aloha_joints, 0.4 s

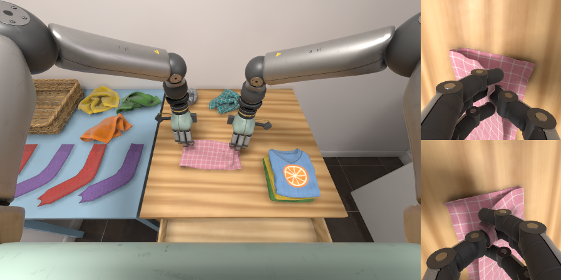R joints 106 21 -126 94 -56 25 -12, 508 -105 878, -19 11 -98, -98 7 20, 0, tips 0 -4 145, 23 -4 145, 0 11 149, -23 -5 145. L joints 106 16 -127 88 -58 28 -24, 524 95 879, -21 -6 -98, 97 -10 -20, 0, tips 0 6 146, 23 4 145, 0 -11 148, -23 0 145. Torso joints 729. Base. Head 0 54. Camera 129 0 1445, 58 0 -82, 0 -100 0
[1.844, 0.271, -2.218, 1.529, -1.016, 0.497, -0.417, 0.00, 0.000, 0.006, 0.146, 0.023, 0.004, 0.145, 0.000, -0.011, 0.148, -0.023, 0.000, 0.145, 1.850, 0.367, -2.201, 1.642, -0.981, 0.435, -0.218, 0.00, 0.000, -0.004, 0.145, 0.023, -0.004, 0.145, 0.000, 0.011, 0.149, -0.023, -0.005, 0.145, 0.729, 0.000, 0.000, 0.000, 0.001, 0.950]

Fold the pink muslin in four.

[1.776, 0.174, -2.252, 1.324, -1.054, 0.599, -0.527, 0.00, 0.000, -0.003, 0.141, 0.023, 0.005, 0.145, 0.000, 0.000, 0.145, -0.023, 0.000, 0.145, 1.794, 0.303, -2.232, 1.487, -0.987, 0.519, -0.279, 0.00, 0.000, 0.004, 0.141, 0.023, -0.004, 0.145, 0.000, 0.000, 0.145, -0.023, -0.004, 0.145, 0.729, 0.000, 0.000, 0.000, 0.003, 0.950]
